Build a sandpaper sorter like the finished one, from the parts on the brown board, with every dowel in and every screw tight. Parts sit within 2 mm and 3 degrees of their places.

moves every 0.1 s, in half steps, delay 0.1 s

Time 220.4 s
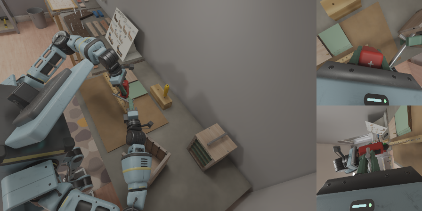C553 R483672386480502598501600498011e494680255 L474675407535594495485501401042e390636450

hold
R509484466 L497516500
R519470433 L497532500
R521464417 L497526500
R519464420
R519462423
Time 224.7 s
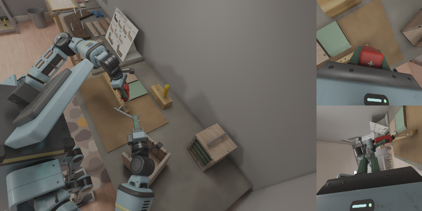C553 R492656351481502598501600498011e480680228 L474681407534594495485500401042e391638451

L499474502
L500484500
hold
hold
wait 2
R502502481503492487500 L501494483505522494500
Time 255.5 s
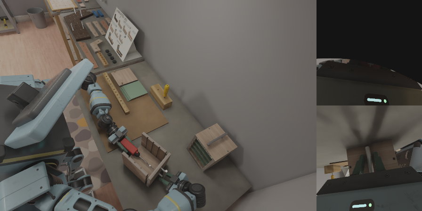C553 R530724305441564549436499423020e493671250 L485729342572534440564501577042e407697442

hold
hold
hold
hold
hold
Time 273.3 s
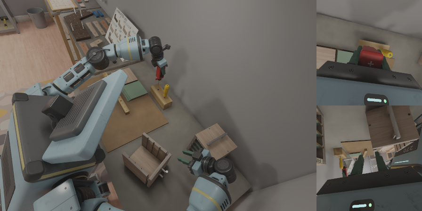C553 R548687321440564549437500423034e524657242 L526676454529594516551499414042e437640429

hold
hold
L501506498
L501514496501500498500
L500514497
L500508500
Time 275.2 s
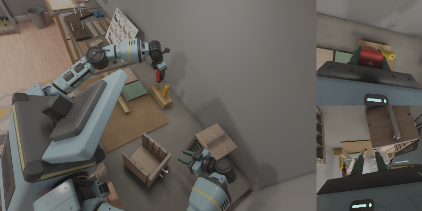C553 R548687321440564549437500423034e524657242 L527681453530594517551499414042e435642431

hold
hold
L497520497
L497542497
L498554499
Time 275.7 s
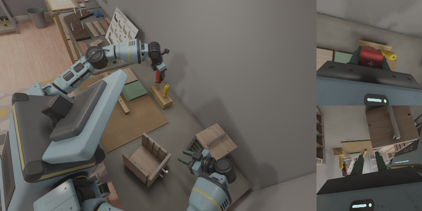C553 R548687321440564549437500423034e524657242 L526686453530594517551499414042e433643433

L498550499
L497536497e499508504
L497522497499500502524
L497508497
hold
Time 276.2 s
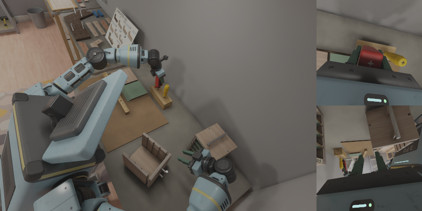C553 R548687321440564549437500423034e524657242 L526695453530594517551499414055e433646435

hold
hold
hold
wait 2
L502500501
hold
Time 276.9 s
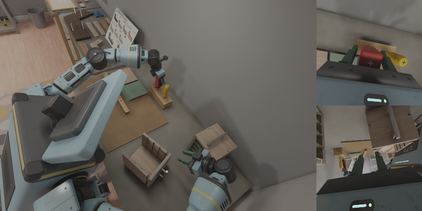C553 R548687321440564549437500423034e524657242 L526695453530594517551499414066e433646435

hold
hold
L489464494
L482426488
L476408485
L470420489500500500460
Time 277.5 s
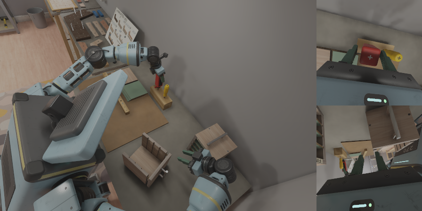C553 R548687321440564549437500423034e524657242 L525687452530594517551499414066e431643435

L449452515500494500460e452464518
L422484542500486500460e426478540
L408500557501484498473e413502556
L408502557501484498500e416520556
L409500555500484500500e420526548
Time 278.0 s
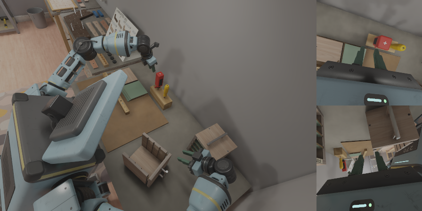C553 R548688321440564549437500423034e524657242 L508676458529594520558499418022e416636442

L410502554500484500500e425530542
L410504554503484500500e424540539
L409508555503482500500e425538532
L412520555500482500500
L416532550500484500500
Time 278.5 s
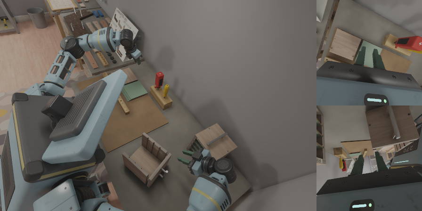C553 R548687321440564549437500423034e524657242 L481677475526593526571500430022e390647455

L421550547501484498500
L428562545501484498500
L430570541502484501500
L434572540502484501500
L436572538501484498500
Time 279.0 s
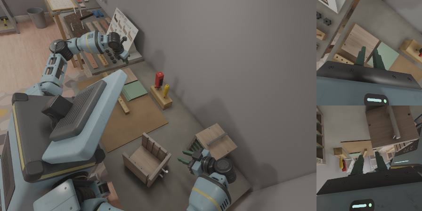C553 R548687321440564549437500423034e524657242 L462690487523592531580500440022e375656458

L434572540501484498500e440528495
L432574540501482498500
L436570538501484498500
L444572532500486500500
L455566528500488500500
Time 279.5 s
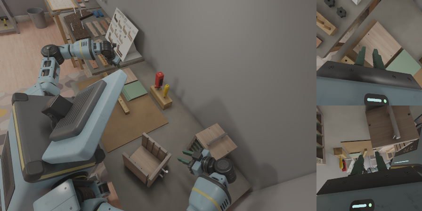C553 R548687321440564549437500423034e524657242 L445710498519592535588499453022e360665457

L471544517501492498500
L485522509501496498500
L496506502500498500500
hold
hold
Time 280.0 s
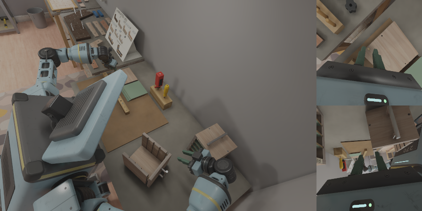C553 R548687321440564549437500423034e524657242 L438720502517591537591499459022e355669456

hold
hold
L503520505502500501500
L505536509
L502536507
L500524503
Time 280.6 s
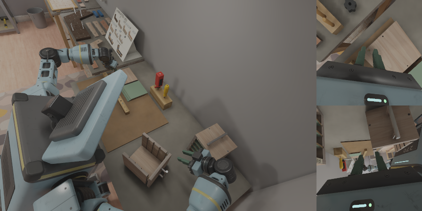C553 R548687321440564549437500423034e524657242 L438725503517591537591500460022e356669456

L500512500
hold
hold
L500500500500500500478
hold
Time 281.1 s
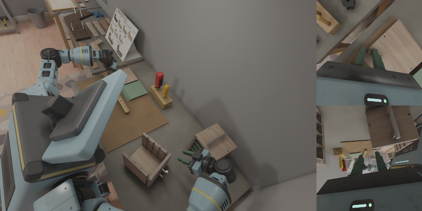C553 R548687321440564549437500423034e524657242 L438727503517591537591500459018e357670456

hold
hold
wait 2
L500476500
L500452500
L503440500
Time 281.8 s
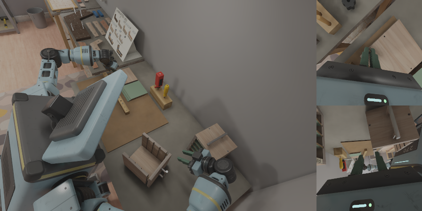C553 R548687321440564549437500423034e524657242 L438726503516591537591500460006e357669456

L506440492
R496496505 L530452466500512497500
R494492508 L557468433500524497500e519482502
R494492511 L570476417500530500500e525478505
R494492511 L571476416500530500500
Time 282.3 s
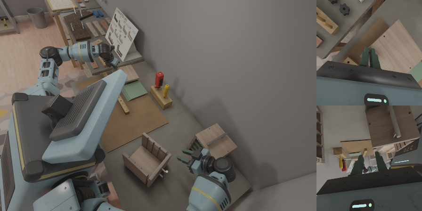C553 R548687322440564549437500423034e524657242 L444713496520591536587500452006e359666457

R494492511 L568478416498530499500
R494488511 L569474414500530497500
R492490509e502506504 L568474416498530499500e545476505
R492490509e503510503 L568476416498530499500e550472502
R492494509 L569476414498530499500
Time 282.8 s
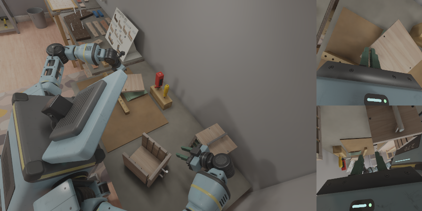C553 R546684325440564549437500423034e525657244 L465706470529591528568501427006e373659458

R494492511 L568476416498528499500
R494490511 L568474416498528499500
R494490511 L568476416498530499500e566474492
R492492509 L568476416498530499500
R492492509 L566476415500530497500
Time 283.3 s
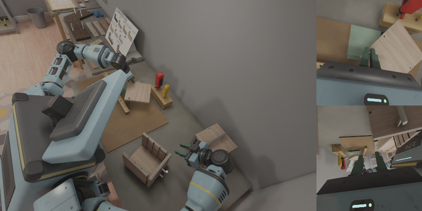C553 R544682328440564549437500423034e525657245 L482700449535591520548501412006e387654457

R494492511 L566476415500528497500
R494490511 L567476418498522499500e574476475
R494490511 L567474418498514499500e578470468
R492492509 L567474418e580472462
R492492509e503506505 L567474418
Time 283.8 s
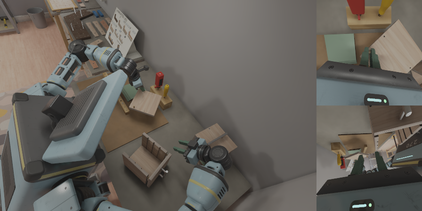C553 R542679330440564549437499423034e525655246 L500694426539591512527501404006e407648451

R494492511e502508504 L565476419
R494492511e504504508 L565476416
R492490509 L564474418
R492490509 L567474418
R494492511 L565476419
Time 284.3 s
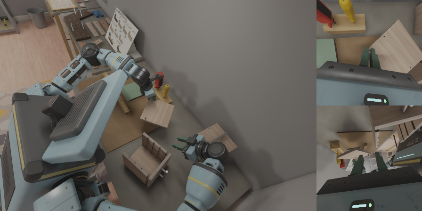C553 R541677333440564549437499423034e526656248 L517688404539591512527501404006e429642437

R494492511 L565476419e566490422
R492492509 L560476423e557488420
R495494506 L536484452
L513494484
R499498502 L500498503498500499500
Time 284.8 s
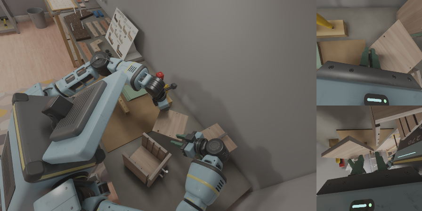C553 R539675335440564549437500423034e526655249 L533683384539591512527501404006e445640417

hold
hold
B499500499
B491500495
B478501488
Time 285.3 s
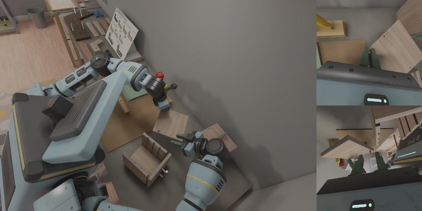C553 R539675335440564549436499423034e524655248 L533683384539591512527501404006e444640416

L495494496498500499500 B463501480
L492492494 B451502473
B444502470
B444502469
B449502472
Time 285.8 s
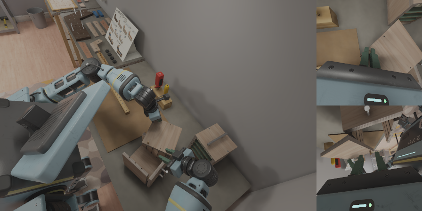C553 R519675311445564554430500429034e495655223 L518682360540591508518501402006e432640399

B459502477
B473501485
B488500493
hold
hold
